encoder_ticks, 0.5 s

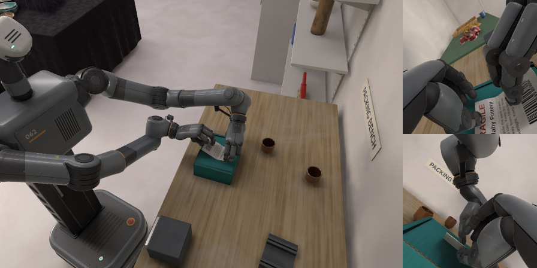R joints 87 -11 -101 67 2 -74 115, 519 349 117, 65 22 -72, 68 25 69, 21, tips 17 25 123, 25 64 125, 6 62 124, -13 40 66. L joints 31 46 4 76 92 -91 -56, 609 341 96, 4 -29 -96, -41 87 -28, 22, tips 17 -29 123, 25 -67 125, 6 -67 124, -13 -40 67. Torso joints 589. Base. Camera 871 -307 941, -35 60 -72, 86 50 0
3038,1924,900,2816,2072,1202,3352,21,17,25,123,25,64,125,6,62,124,-13,40,66,2406,2566,2091,2911,3099,1010,1409,22,17,-29,123,25,-67,125,6,-67,124,-13,-40,67,589,0,0,2048

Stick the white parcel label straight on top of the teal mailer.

3027,1931,905,2868,2062,1156,3347,21,18,26,123,25,63,125,6,63,124,-13,40,66,2403,2564,2091,2902,3099,1011,1400,31,14,-19,124,25,-67,125,6,-67,124,-13,-40,67,589,0,0,2048
